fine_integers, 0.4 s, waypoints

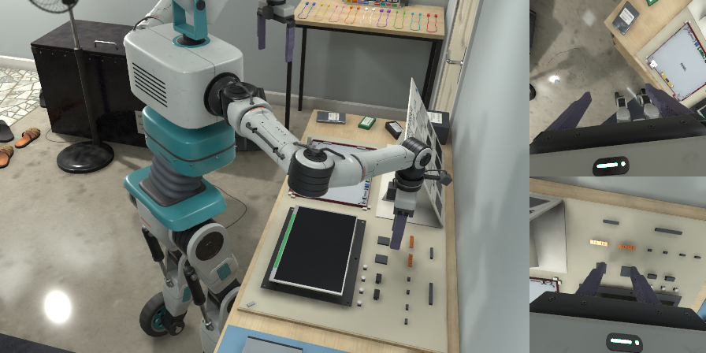R 285 -595 80, 0 1 -100, -82 -57 0, 60. L 475 119 312, 0 0 -100, 0 -100 0, 128. Base. Camera -660 -1162 1003, 53 62 -58, 77 -64 1
28510,-59463,8024,-27762,14566,113,6012,47474,11884,31242,31409,19,0,12800,0,0,0

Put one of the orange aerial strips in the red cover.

29344,-63864,5809,-27833,14594,45,6012,47474,11899,31257,31412,18,-2,12800,-3,-8,-2
